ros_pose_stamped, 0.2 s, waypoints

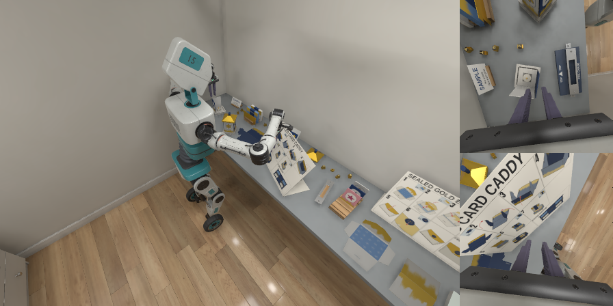R 407 -372 1026, 0 0 -100, -94 -34 0, 29. L 458 492 996, 0 0 -100, -100 -7 0, 29. Base. Camera -277 -972 1909, 36 59 -72, 84 -55 -3
right_pose: {position: {x: 0.4072, y: -0.3717, z: 1.0264}, orientation: {x: 0.818, y: -0.575, z: 0.001, w: 0.001}}
right_gripper: {position: 0.0287}
left_pose: {position: {x: 0.4579, y: 0.4924, z: 0.9961}, orientation: {x: -0.732, y: 0.681, z: -0.003, w: 0.000}}
left_gripper: {position: 0.0287}
base: {forward: 0.0000, left: 0.0000, turn_left: 0.000}

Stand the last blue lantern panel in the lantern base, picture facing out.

left_pose: {position: {x: 0.4576, y: 0.4945, z: 1.0170}, orientation: {x: -0.784, y: 0.620, z: -0.003, w: 0.000}}
